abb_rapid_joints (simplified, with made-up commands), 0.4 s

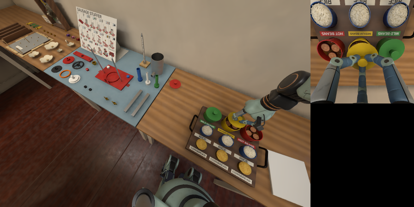R joints 5 8 112 2 50 -65, 399 -31 125, -1 1 -100, 51 86 1, 13, tips 0 -14 145, 13 8 145, -13 8 145. Torso joints 203. Base. Camera 33 242 613, 42 24 -88, 50 -87 0
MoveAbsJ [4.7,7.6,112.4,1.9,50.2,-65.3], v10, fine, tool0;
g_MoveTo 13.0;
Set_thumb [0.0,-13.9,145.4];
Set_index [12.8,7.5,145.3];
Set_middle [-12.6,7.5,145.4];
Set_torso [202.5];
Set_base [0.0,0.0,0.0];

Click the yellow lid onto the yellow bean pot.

MoveAbsJ [5.3,8.5,113.0,1.5,48.7,-65.7], v30, fine, tool0;
g_MoveTo 0.3;
Set_thumb [0.0,-4.0,140.9];
Set_index [-0.6,-0.3,137.8];
Set_middle [1.2,-0.1,137.0];
Set_base [-0.1,-0.1,0.0];
